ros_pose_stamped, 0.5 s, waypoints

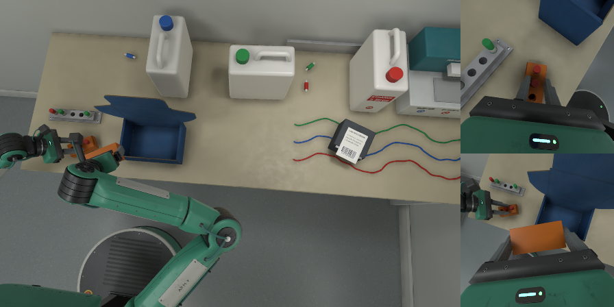R 556 -115 1082, 43 24 -87, 50 -86 1, 99. L 615 96 870, 28 -50 -82, -86 -50 1, 29. Base. Camera 454 -518 1883, 20 4 -98, 13 -99 -2
right_pose: {position: {x: 0.5565, y: -0.1150, z: 1.0817}, orientation: {x: -0.933, y: -0.253, z: -0.246, w: 0.062}}
right_gripper: {position: 0.0994}
left_pose: {position: {x: 0.6145, y: 0.0965, z: 0.8697}, orientation: {x: 0.827, y: -0.474, z: 0.258, w: 0.156}}
left_gripper: {position: 0.0292}
base: {forward: 0.0000, left: 0.0000, turn_left: 0.000}

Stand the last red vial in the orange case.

right_pose: {position: {x: 0.5569, y: -0.1148, z: 1.0816}, orientation: {x: -0.933, y: -0.253, z: -0.246, w: 0.062}}
right_gripper: {position: 0.0850}
left_pose: {position: {x: 0.6174, y: 0.0989, z: 0.8945}, orientation: {x: 0.828, y: -0.474, z: 0.258, w: 0.156}}
left_gripper: {position: 0.0293}
base: {forward: 0.0000, left: 0.0002, turn_left: 0.000}
